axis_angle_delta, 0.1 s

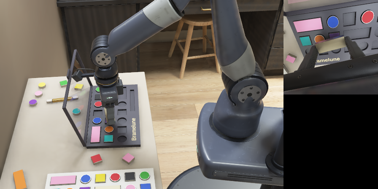R 457 64 57, 0 0 -100, 32 -95 0, 66. Base. Camera 252 829 781, 10 -76 -64, -99 -13 -1

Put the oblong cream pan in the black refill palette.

position: 0.8 -4.3 -1.0; rotation: -0.10 0.00 -1.00 5.9; gripper: 6.0
